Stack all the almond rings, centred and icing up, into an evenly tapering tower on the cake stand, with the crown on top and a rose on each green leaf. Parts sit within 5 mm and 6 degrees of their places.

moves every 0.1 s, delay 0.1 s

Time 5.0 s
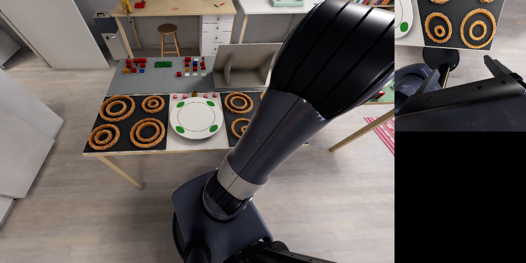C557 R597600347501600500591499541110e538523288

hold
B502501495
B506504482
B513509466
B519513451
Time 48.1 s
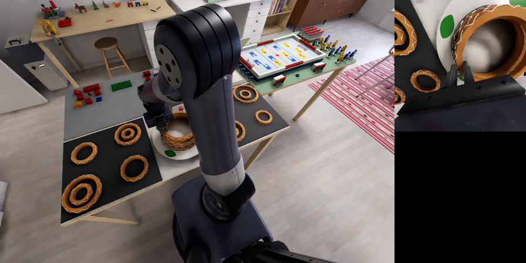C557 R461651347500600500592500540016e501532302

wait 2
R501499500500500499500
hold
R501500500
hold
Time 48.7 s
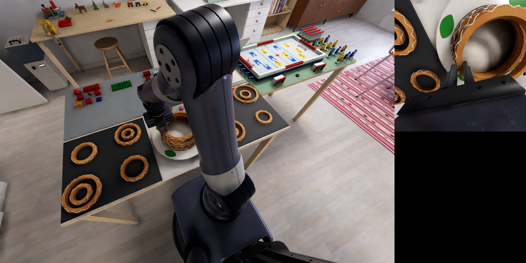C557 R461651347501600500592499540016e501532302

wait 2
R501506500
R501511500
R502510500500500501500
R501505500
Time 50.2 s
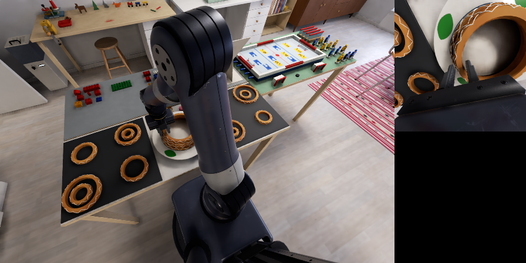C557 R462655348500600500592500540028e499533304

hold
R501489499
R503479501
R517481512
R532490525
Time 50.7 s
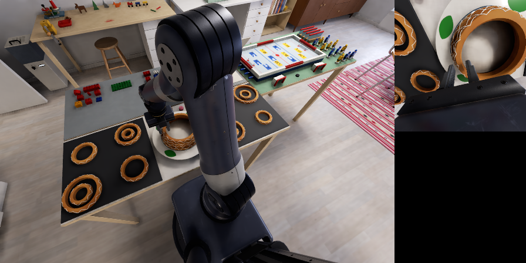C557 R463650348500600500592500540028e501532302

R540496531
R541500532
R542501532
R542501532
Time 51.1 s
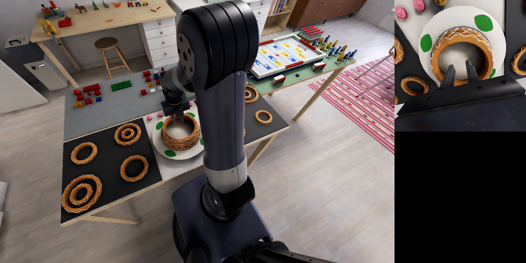C557 R480648362500600500592500540028e507531305

R542501532
R542502532
R542504533501500500500
R540506532
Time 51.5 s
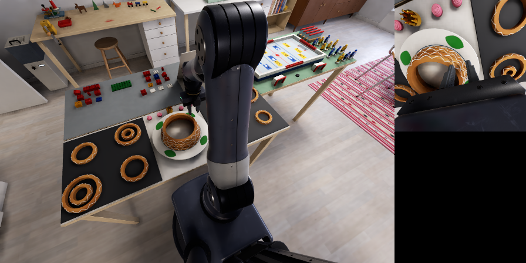C557 R499649376500600500592500540028e513534313

R540508531500500500500
R541511532
R540512532
R540512531
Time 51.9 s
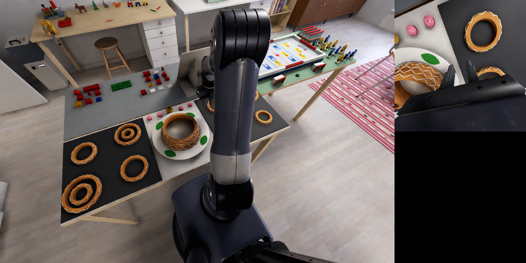C557 R516653390499600499592501540028e520539324

R540512531
R540511531
R540511531
R540512531
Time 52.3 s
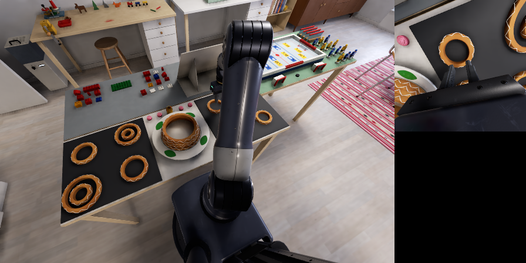C557 R534657404499600499592501540028e528546335

R541512531
R539511530
R535510528501500500500
R530509524
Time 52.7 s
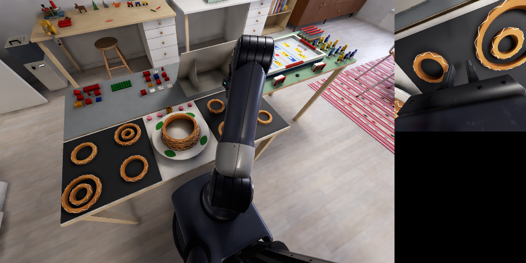C557 R552663418499600499592501540028e537558345

R523506517
R516504511
R507501505
hold
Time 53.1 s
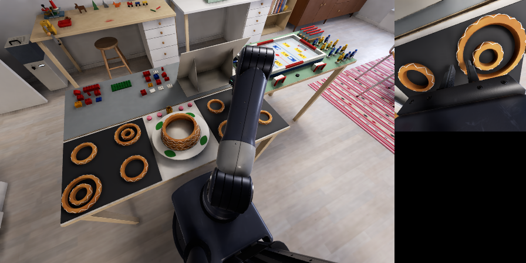C557 R561666425499600500592501540028e543568351

hold
R500499499
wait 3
R499499498
hold
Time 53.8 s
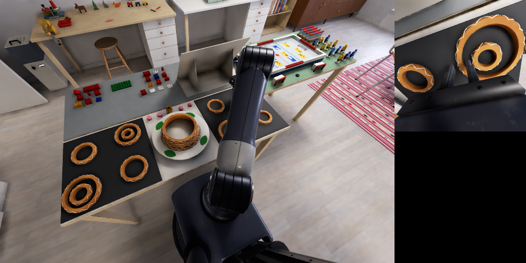C557 R561666425499600500592500540028e543568351

hold
hold
R500500499
R500503499
R501505499
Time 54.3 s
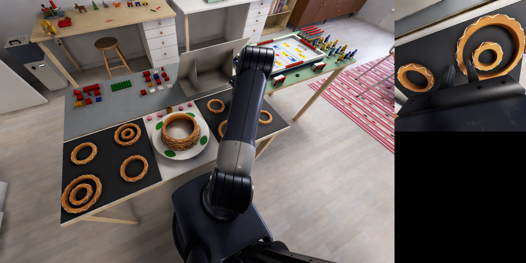C557 R561666425499600500592500540028e543568351

R501505499
R500504499
R500504499
R500505499
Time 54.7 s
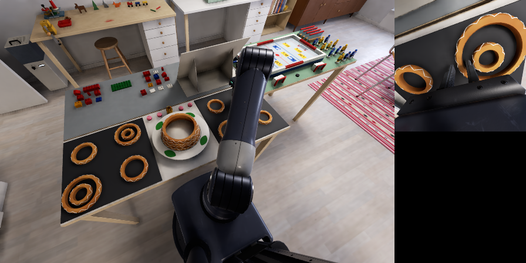C557 R561668424499600500592501540028e543569351

R500505499
R500505499
R500505499
R500503499
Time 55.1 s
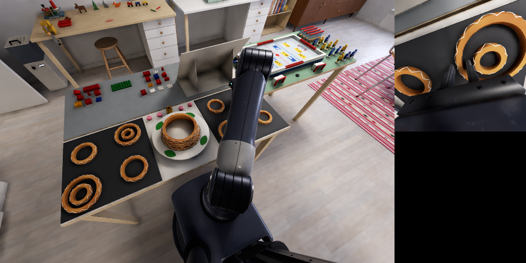C557 R561671424499600500592500540028e543570352

hold
R500499499500500499497
hold
R499499499500500500497
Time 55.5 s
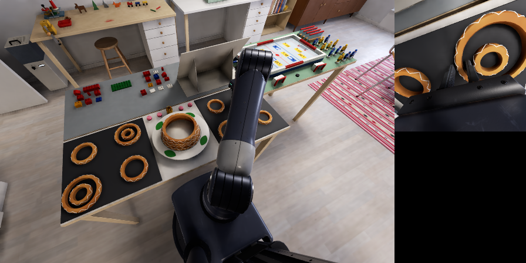C557 R561672424500600500592500540027e543571352

R500499499500500500497
R500499499500500500497
R500500499500500500497
R500500499500500500497
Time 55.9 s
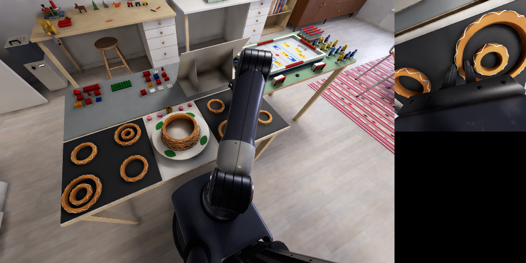C557 R561672424500600500592500540021e543571352

R500499500500500500497
R500498500500500500497
R500499499500500500497
hold
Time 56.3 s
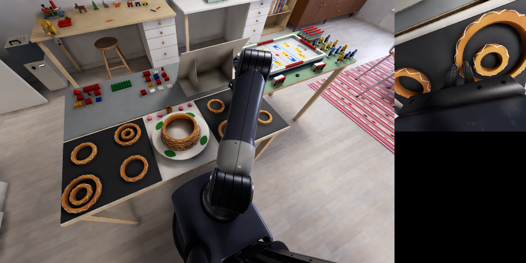C557 R561672424500600500592500540016e543571353

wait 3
R500491499
R500483499
R500478499501500501500
R500477499
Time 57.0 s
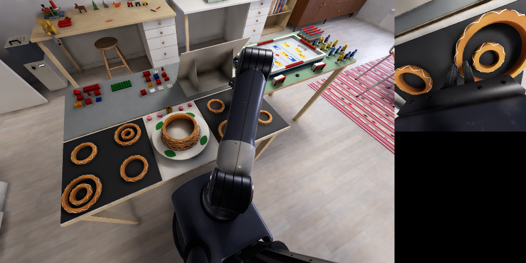C557 R561667424500600500592500540016e543569352

R500479499
R500483500
R500489500
hold
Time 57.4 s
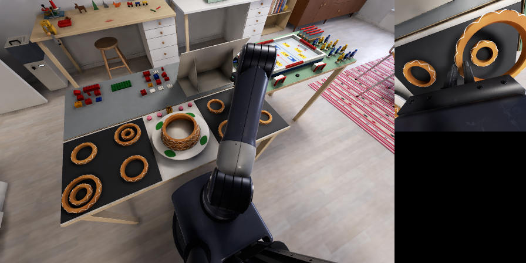C557 R561659425499600500592501540016e543566349

hold
hold
hold
R491498492
R482495485
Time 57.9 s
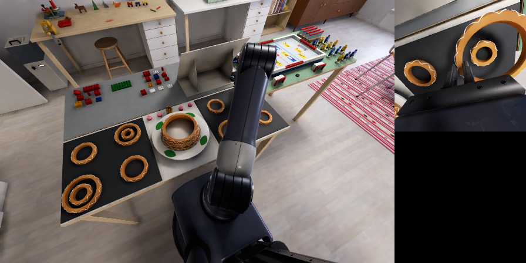C557 R561659424499600500592501540016e543565349

R472492477
R465491471500500499500
R460490467
R458490466
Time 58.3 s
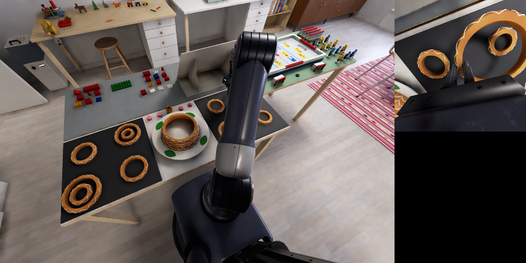C557 R547656414500600500592500540016e536555343

R458490466
R458490466
R459490466
R458490466
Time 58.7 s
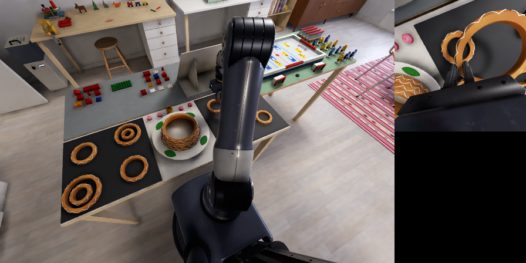C557 R529652399500600500592500540016e527544332

R458490466
R458491466
R458492466
R458493466
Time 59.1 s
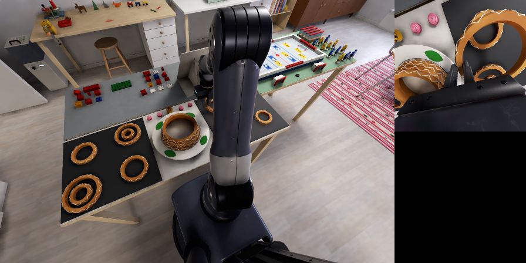C557 R510650385500600500592500540016e519537321

R458495466500500500500
R459497466
R459498466
R458498467
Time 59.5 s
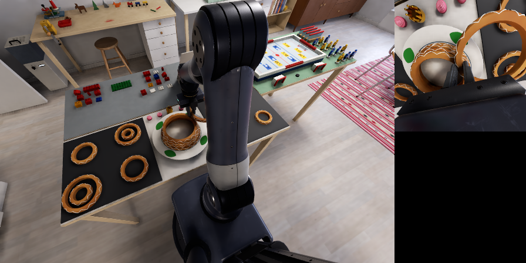C557 R491648370500600501592500540016e512533311

R457498466500499500500
R459498467
R463499470
R468499475
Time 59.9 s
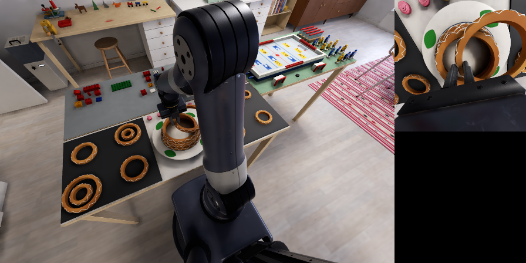C557 R472647355500600501591499541016e507531303

R476499481
R484499487
R493499494
hold
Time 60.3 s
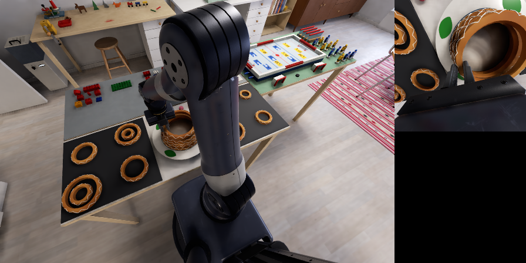C557 R463647348500600501591500541016e503531300

hold
hold
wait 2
R501500501
hold
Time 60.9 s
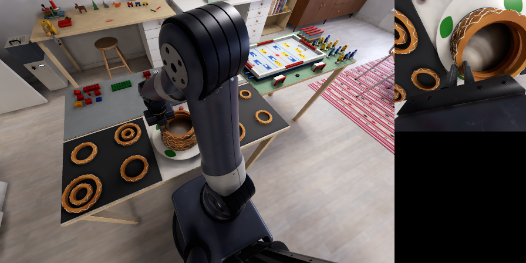C557 R463647348500600500591500541016e503531300

hold
hold
R502505499500501499500
R502510499
R501509499
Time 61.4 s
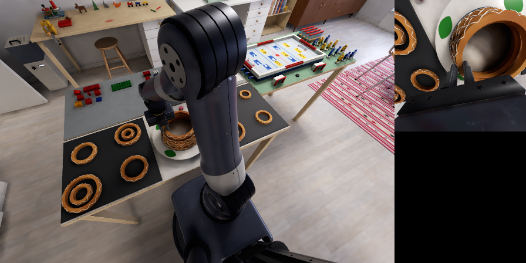C557 R463649348501600500592499540016e502531301

R501505500
hold
hold
R501500500500500500511
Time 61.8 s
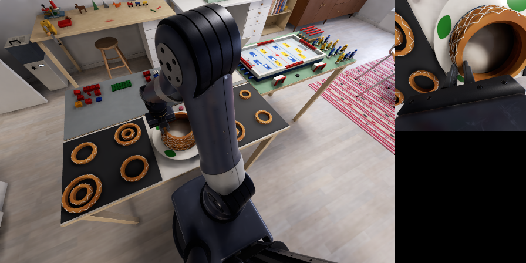C557 R463651348501600500592499540016e501532302

hold
hold
hold
hold
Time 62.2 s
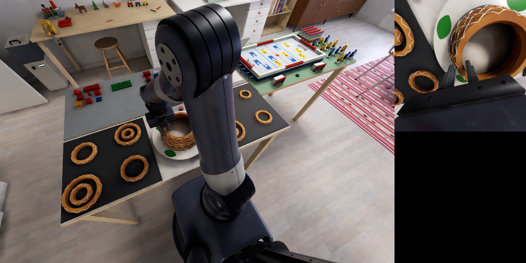C557 R463651348501600500592499540027e501532302

hold
R501489499
R498480497
R484483486
R470493474
R463502469
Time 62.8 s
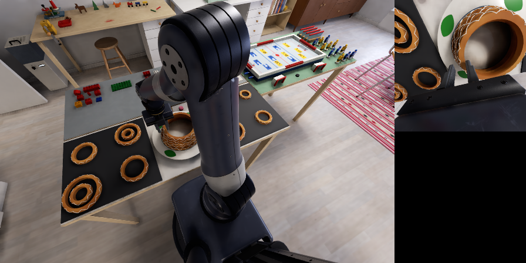C557 R460646345501600500592499540027e502530298

R461509468
R462512468
R461513467
R462514467
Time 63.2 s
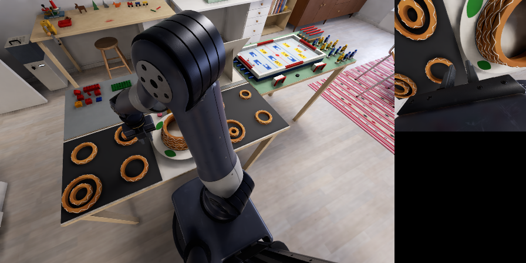C557 R443649331501600500592499540027e494532296

R462515467
R462514468
R461513468
R461513468
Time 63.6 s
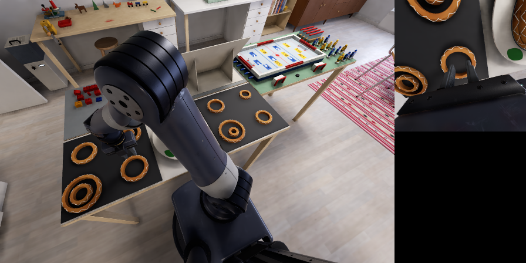C557 R426655317501600500592499540027e482537293

R462514468
R462514468500500501500
R463513469
R466512472
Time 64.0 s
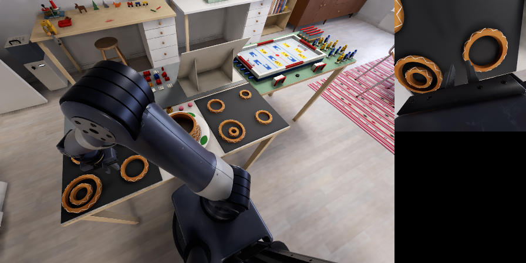C557 R408662302501600500592499540027e469545288

R471510475
R478507482
R486505488
R494502494
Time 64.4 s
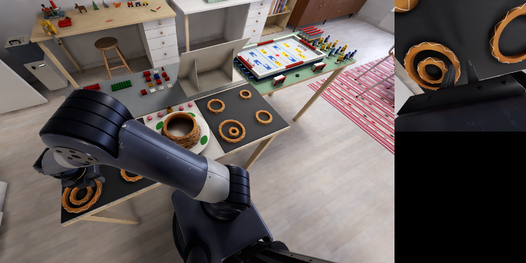C557 R395666292501600500592499540027e460552283

R499500498
hold
hold
R501500501
R501502501
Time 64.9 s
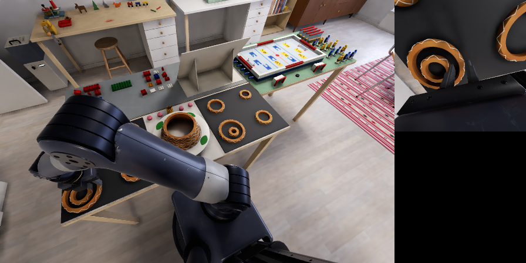C557 R394667290500600500592500540027e458553283

R502505501
R502505500
R501505500
R501505500
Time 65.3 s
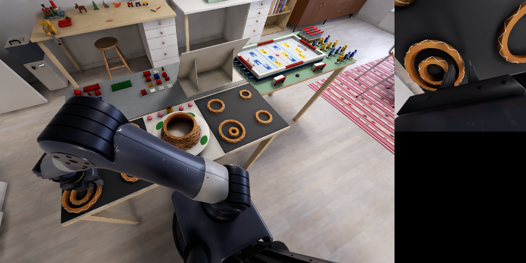C557 R394669290500600500592500540027e458554283

R501505500
R501504500500500501500
R501505500
R501504500
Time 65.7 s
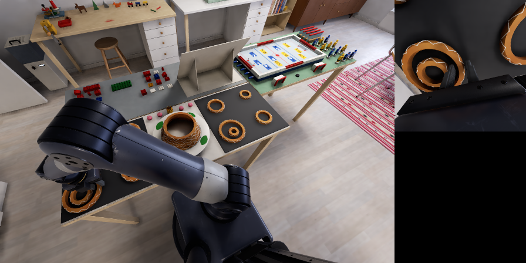C557 R394672290499600500592500540027e457555283

R501502500
hold
R501500500500500500497
hold
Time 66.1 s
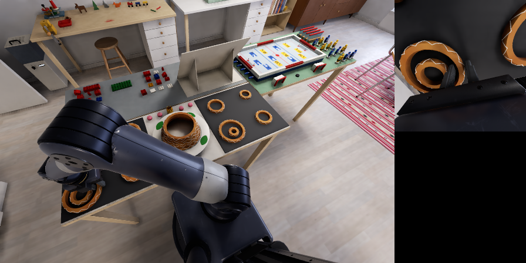C557 R394673290499600500592500540026e456556283

R501499500500500500497
hold
R501499500500500500497
hold
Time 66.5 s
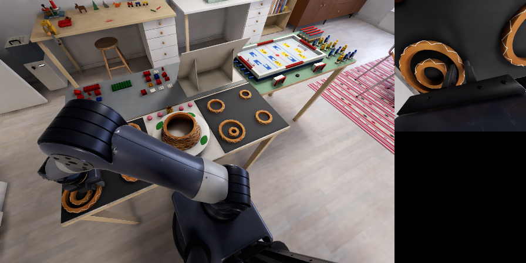C557 R394673290500600500592500540018e456556283

R500499500500500500497
hold
R501499500500500500497
hold
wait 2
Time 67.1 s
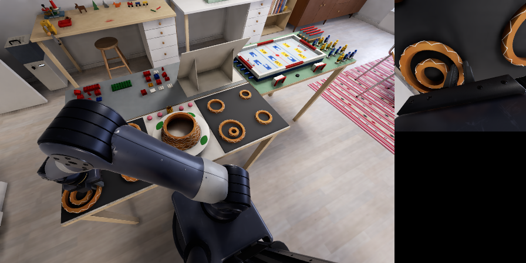C557 R394673290500600500592500540016e456556283

R501492500
R501484500
R501479500
R501477500
R500479500
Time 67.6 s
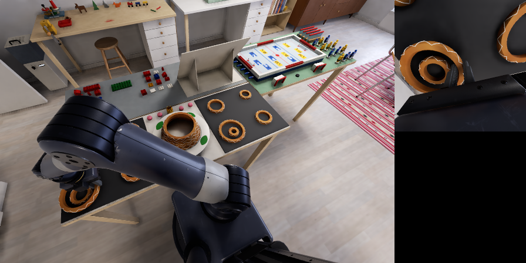C557 R394667290500600500592500540016e458553283

R501483500
R501490500
hold
hold
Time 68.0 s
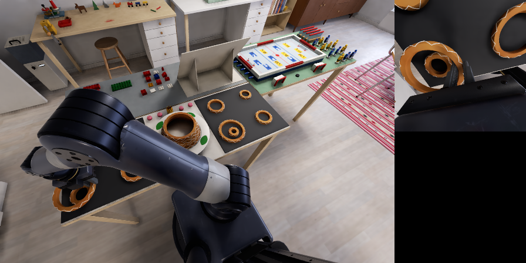C557 R394660290500600500592500540016e461550282

hold
R509497506
R519494513
R530491521
R538490526
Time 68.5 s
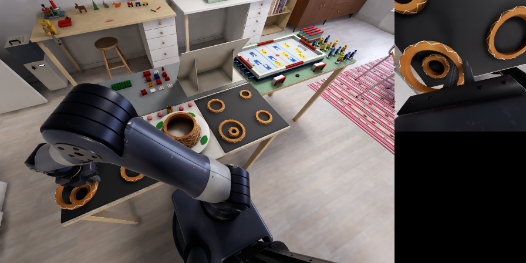C557 R398659293500600500592500540016e464548284

R542488529
R543488530499499500500
R545488531
R545488531500500500500
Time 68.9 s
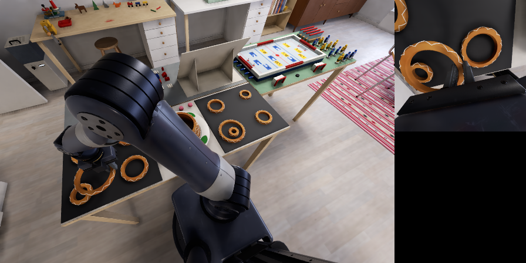C557 R415655305500600499592501540016e476539288

R544488531
R544488531
R544488531
R544488531
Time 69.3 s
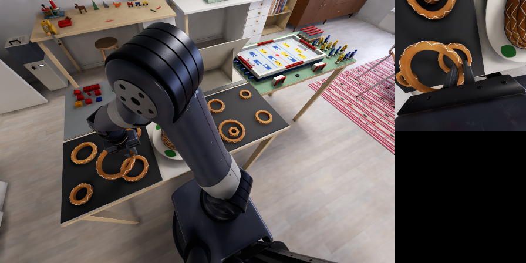C557 R434650319499600499592501540016e490533292

R544489531
R544490531
R545493531
R545496532
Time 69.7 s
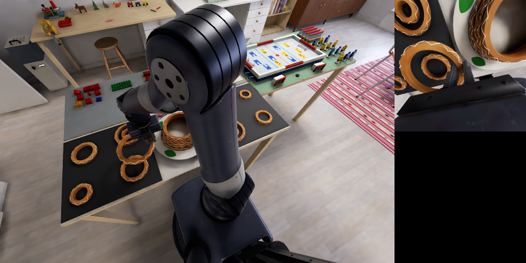C557 R453645333499600499592501540016e502529293

R544498532
R544499532500500500500
R545499532
R544498532
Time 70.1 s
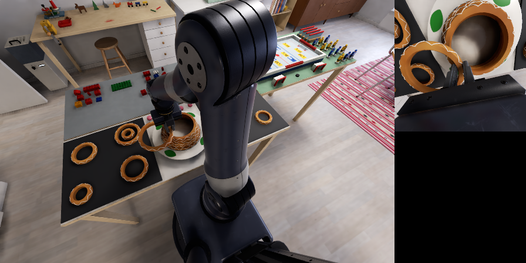C557 R473644347499600499592501540016e509528296

R539498529
R534499525
R525499519
R517499513
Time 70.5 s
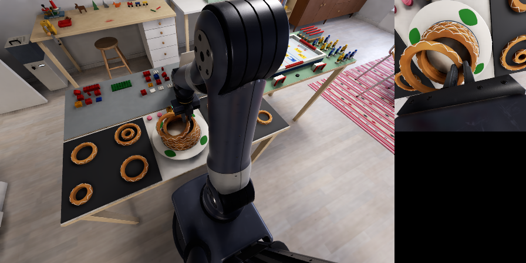C557 R490644359499600499591501540016e514529300

R509500507
hold
R500499500
hold
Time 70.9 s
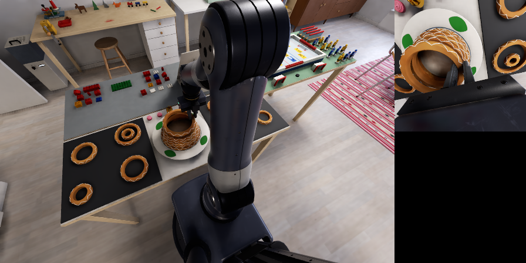C557 R495644363500600499592500540016e515529302

hold
hold
R501506500
R501512500500501500500
R501510500
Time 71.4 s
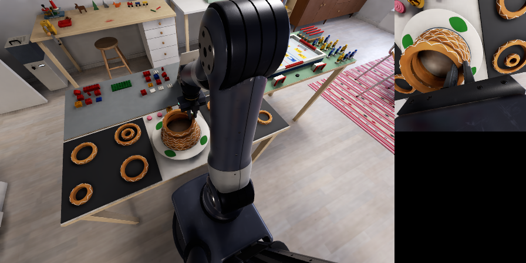C557 R495645363500600500592500540016e515529303

R501505500
R501502499
hold
hold
